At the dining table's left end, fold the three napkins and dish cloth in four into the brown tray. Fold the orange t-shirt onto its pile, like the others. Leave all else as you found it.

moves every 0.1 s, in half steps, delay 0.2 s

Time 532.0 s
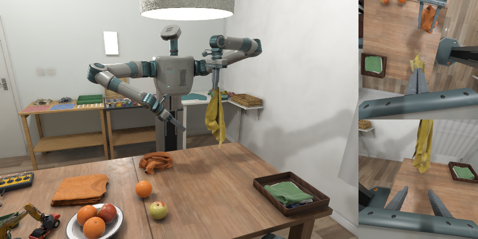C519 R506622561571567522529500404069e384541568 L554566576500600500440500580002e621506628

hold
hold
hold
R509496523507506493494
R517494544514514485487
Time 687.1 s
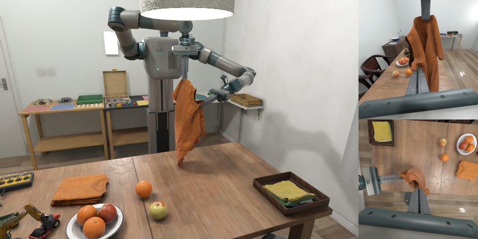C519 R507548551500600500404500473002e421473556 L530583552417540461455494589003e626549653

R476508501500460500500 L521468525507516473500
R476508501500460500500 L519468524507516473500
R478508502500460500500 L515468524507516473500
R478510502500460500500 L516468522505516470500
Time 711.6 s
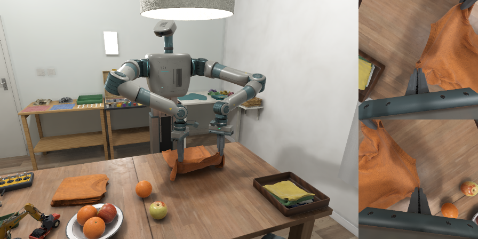C519 R504653511503600492460494409002e426548517 L560653528502600492416506553003e618557587

R510536463500484500500 L512536463500516498500
R512536463500482500500 L512536463502516500500
R510536465500482502500 L510536465502516500500
R510534465500484502500 L510534465502518498500
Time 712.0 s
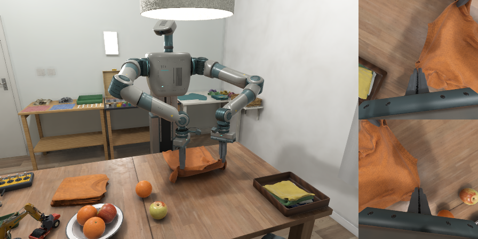C519 R506660504502600493467494406002e430553518 L562660521502600493420506560003e614561584

R510532467500484502500 L510532465500518498500
R510530467500484502500 L510530467500518498500
R510528469502482502500 L510528469500516500500
R507526471502482500500 L509524473502516500500
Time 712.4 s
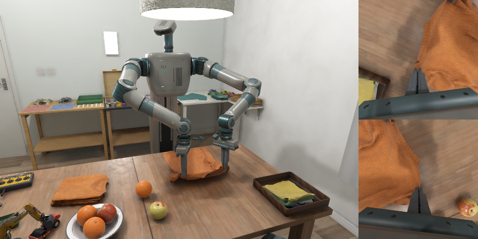C519 R508667497501600494478495403002e434558519 L564667514502600494428505569003e609565581

R509522475502482500500 L507522475502518500500
R507520477502480500500 L507520477502520500500
R506520479502478502500 L504520478502522500500
R504518478502478502500 L506518481504522500500
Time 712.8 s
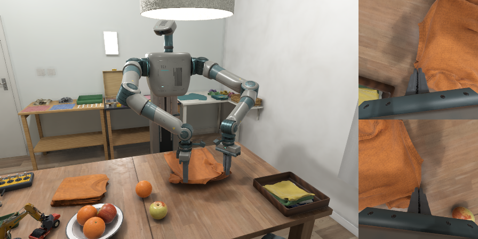C519 R509671492501600496488496401002e438562520 L566671509501600496435504576003e605568578

R504516480502478502500 L506516481504520498500
R504514482502480500500 L504514482504520498500
R506512485502480500500 L504512482502522498500e468512482
R504512486504480500500 L504510486502520500500e470508481
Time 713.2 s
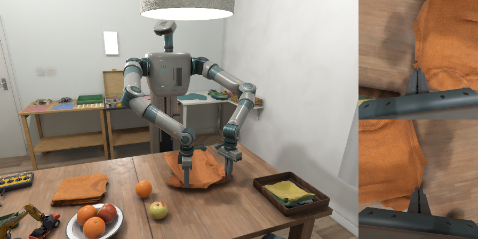C519 R511675488501600498501498400002e442566522 L567675505500600498445502584003e600570576

R501506494502486502500 L503506492502514500500
R500502498
hold
R498496502500498500500 L500496502
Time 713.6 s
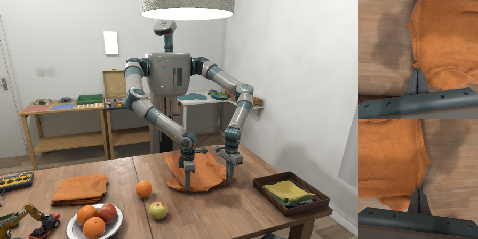C519 R511677486500600500511500401002e445568523 L567677503500600500455500589003e597571574

hold
hold
hold
L500500502504500502512
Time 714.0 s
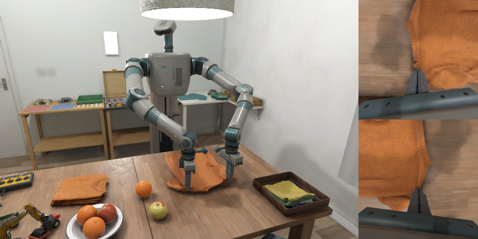C519 R511677486500600500512500401002e445568523 L567677503500600500455500589003e597571574

L500502500508500503527
L500504500510500503500
L500504498510500503500
L500502496508502503500
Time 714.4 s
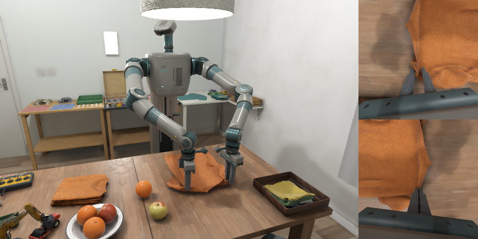C519 R511677486500600500512500401002e445568523 L568677502499600503455497589030e594572572

R500498502 L501502492506504503500
L503502488
L506504485502504500503
L508504483502504500500
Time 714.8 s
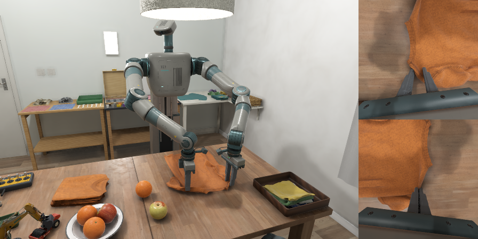C519 R511677486500600500512500401002e445568523 L568678501497600508456491590030e589574570

L506502483504504500497
L506500483
L504498480500500500503
L506498481
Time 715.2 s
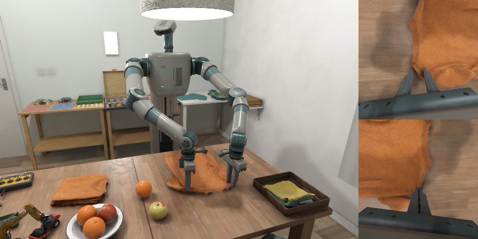C519 R511677486500600500512500401002e446568523 L569679498497599510458489590030e582576567

L506498483
L506498487
L505496492500500498507
L502488500498490498500
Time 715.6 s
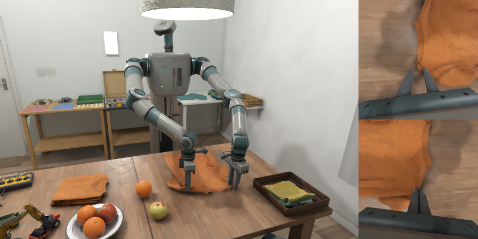C519 R511677486500600500512500401002e446568523 L571680494496599510458489590032e574577565

L499476506494480495507
L501456512492472495500
L498440516492470497507
L498426520492468497500e582444523
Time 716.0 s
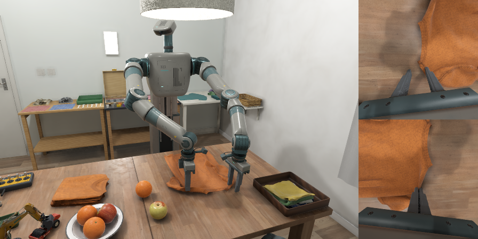C519 R511677486500600500512500401002e445568523 L571677493498600508449492586046e580575566

L493420523492468497507e574440520
L493418525492468497500e564438517
L493422527494468497507e552448518
L493428527496466498500
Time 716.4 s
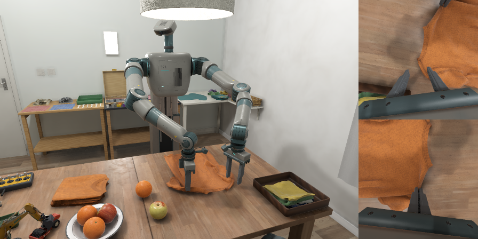C519 R511677486500600500512500401002e445569523 L571665496499600502435497576060e596564571

L488434531498464500507
L486436533500460500500
L484438536502460500507
L482438538502460500500
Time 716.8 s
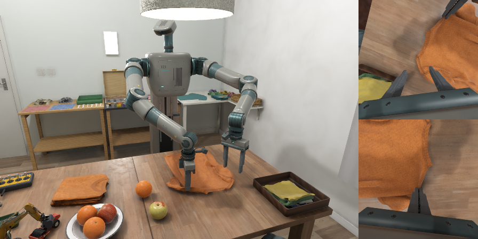C519 R511677486500600500512500401002e446569523 L569653500500600499421501561074e604556574

L481440544502460500507
L479440546500460500500
L476442550500460500507e523464515
L474442551502460502500
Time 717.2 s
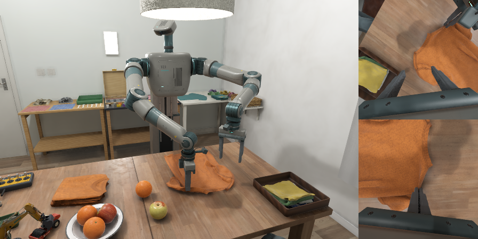C519 R511677486500600500512500401002e446569523 L566641508500600499407501537088e610550578

L472442555502458502508
L469444559502458500500
L467444561502460500507
L467444563502460500500
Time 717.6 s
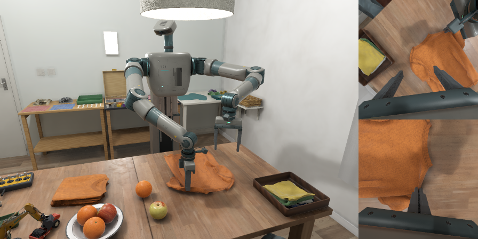C519 R511677486500600500512500401002e446568523 L561631517500600499401500512103e614543581

L467448561500462500500e513472512
L477464546500474500500e507478507
hold
hold
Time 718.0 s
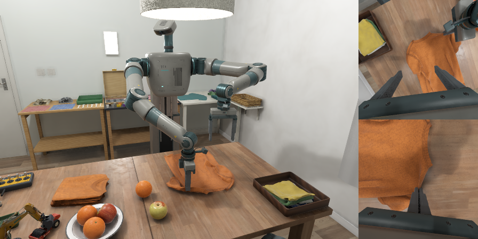C519 R511677486500600500512500401002e446569523 L556623527500600499401500490110e618538584

L498498502
hold
hold
L461506522500498500491
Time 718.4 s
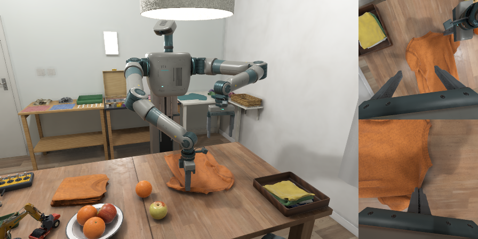C519 R511677486500600500512500401002e446569523 L556622528500600500401500488110e618537584

L427516540500496500482
L399526553500496500500
L397530555502494500492
L399532555
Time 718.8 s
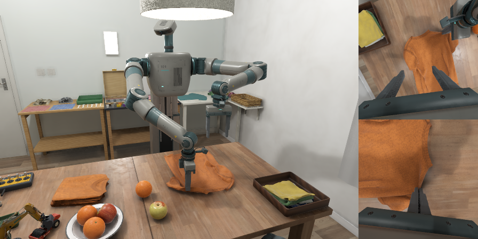C519 R511677486500600500512500401002e446568523 L549624532500600500401500487092e614539581

L403532555500494500491e448526458
L407532554e448526460
L410532552500496502492e446530462
L414534551502496502500
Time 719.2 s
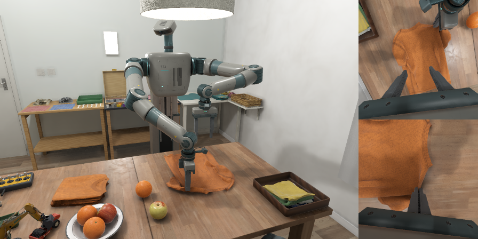C519 R511677486500600500512500401002e446569523 L531630541500600500401500484075e605544574

L416536551502494502491
L420538549500494500500
L424538548500496500492
L428538546500496500500
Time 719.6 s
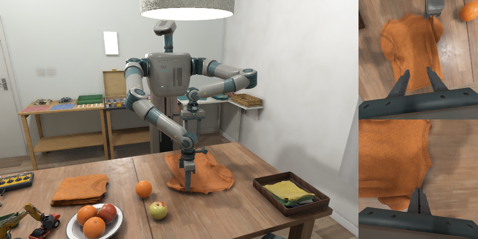C519 R511677486500600500512500401002e446569523 L515637551500600500402500480058e595550567

L433540545500496500497
L435542545500496500500
L436544547500496500500e440544483
L436544547500496500500
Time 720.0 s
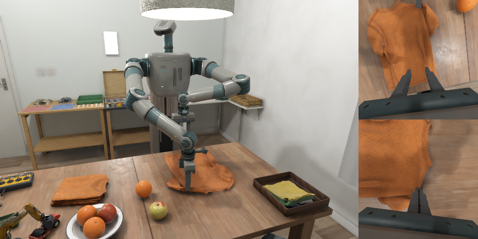C519 R511677486500600500512500401002e446569523 L502645559500600501402500478047e584559563

L438548547500496498495
L438550547500496498500
L441552546500496498500
L444552546500496498500
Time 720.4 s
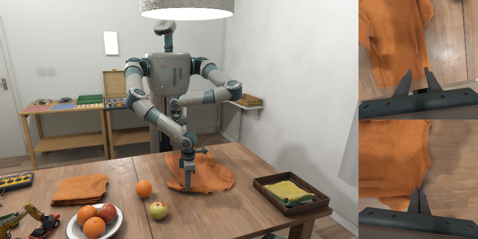C519 R511677486500600500512500401002e446569523 L491653567501600501403502475042e573567561

L449552543500496498495
L456552537500496498500
L462552532e457542507
L473550523500496498500e467536508
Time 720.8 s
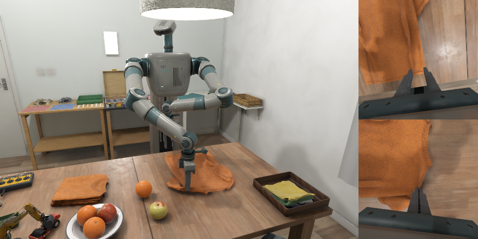C519 R511677486500600500512500401002e446569523 L482663574503600501404503473037e562577561

L482548516e477532509
L491546509e489530511
L497546506500498500497e495528511
L500542504
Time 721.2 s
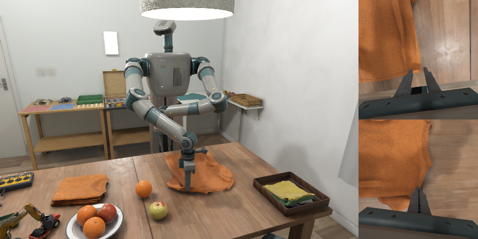C519 R511677486500600500512500401002e446569523 L478671577504600502404504471037e556583563

L500538502
L500530502
L500524502
L500516502
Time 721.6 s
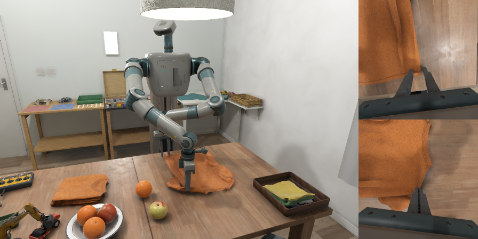C519 R511677486500600500512500401002e446569523 L478678578504600502405505470034e555587565

L502512502
hold
hold
L500500502
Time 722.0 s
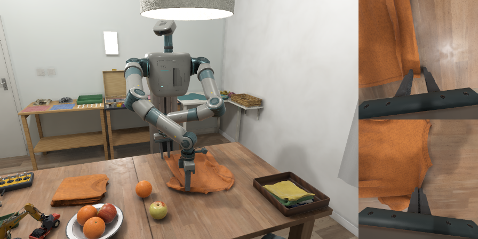C519 R511677486500600500512500401002e446569523 L478682578504600502405504471034e555589566

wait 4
L502502502
L502502502500500500493
hold
L500502502
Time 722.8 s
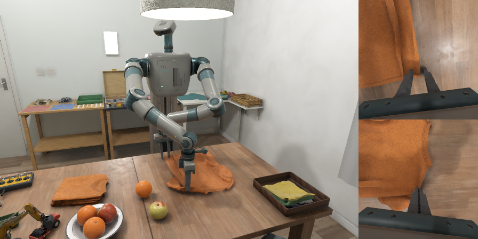C519 R511677486500600500512500401002e446569523 L478682578504600502405505471027e555589566

hold
L500502502500500502492
hold
L500504502
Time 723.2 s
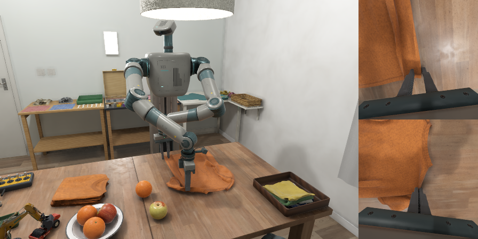C519 R511677486500600500512500401002e446569523 L478682578504600502405504471020e555589566

hold
L500504502500500500492
hold
hold
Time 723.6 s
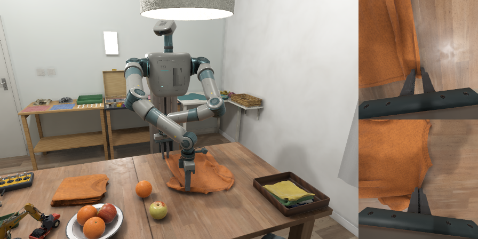C519 R511677486500600500512500401002e446569523 L478682578504600502405504471012e555589566

L500502502
L500502502498500502494
L500504502498500502494
hold
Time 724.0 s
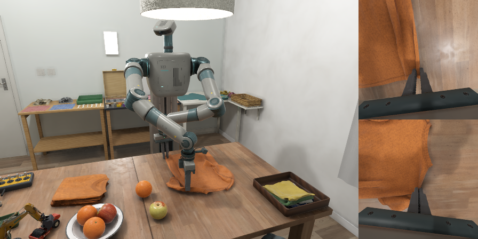C519 R511677486500600500512500401002e446569523 L478682578504600502405504471004e555589566

L500504502500500500500
hold
hold
hold
hold
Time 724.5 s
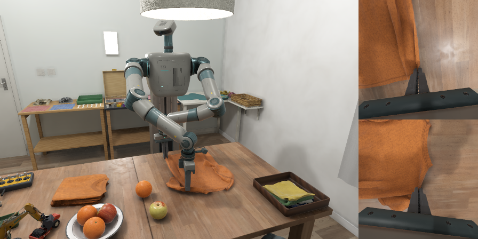C519 R511677486500600500512500401002e446569523 L478682578504600502405505471004e555589566

hold
hold
hold
hold
L500502502
hold
L500504502
L500504502500500500495
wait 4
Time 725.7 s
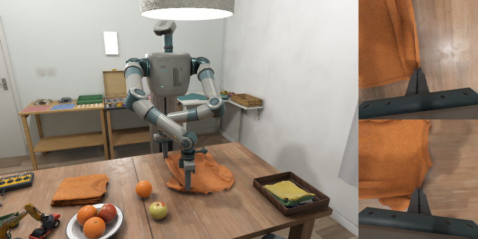C519 R511677486500600500512500401002e446569523 L478682578504600502405505471002e555589566

R500490502500516500500e510494499 L502494502
R502484502500532500500 L504486502498500502500
R504478502500544500500 L506478505
R504478504500548500500 L508474505
R504478504500548500500 L508474505500502502500
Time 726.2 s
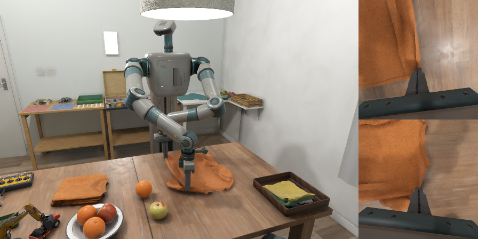C519 R511675485500600500500500400002e446567523 L479681578504600501404504471002e556588566

R504480504500548500500 L509476505
R506482505500544500500 L509478505500500502500
R506482505500542500500e508490499 L509478505498500504500
R508484505500540500500e512490499 L511478505
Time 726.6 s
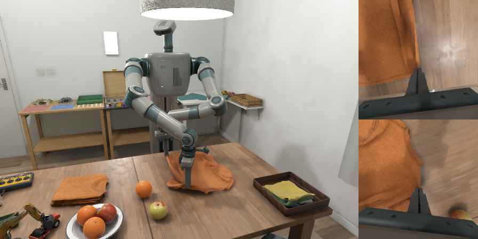C519 R512672486500600500472500404002e445565522 L480676578503600501404503471002e559586565

R508484505500540500500 L513480506500500504500
R509486505500540500500 L513482508500500504500
R509484505500540500500 L513482508499500506500
R509486505500540500500 L513482508
